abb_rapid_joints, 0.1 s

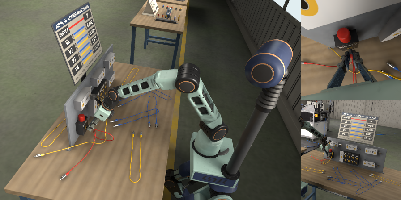R joints -32 31 -37 102 37 26 -26, 649 24 86, 49 -1 -87, 0 -100 1, 12. Torso joints 297. Base. Camera 290 886 955, 6 -81 -59, -98 -15 11
MoveAbsJ [-31.5,30.5,-36.7,102.5,36.6,26.4,-26.0], vmax, fine, tool0;
g_MoveTo 12.4;
Set_torso [297.3];
Set_base [0.0,0.0,0.0];

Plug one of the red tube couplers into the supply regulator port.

MoveAbsJ [-30.2,31.8,-35.8,100.3,37.3,26.5,-26.5], vmax, fine, tool0;
g_MoveTo 0.1;
Set_base [-0.2,0.0,0.0];
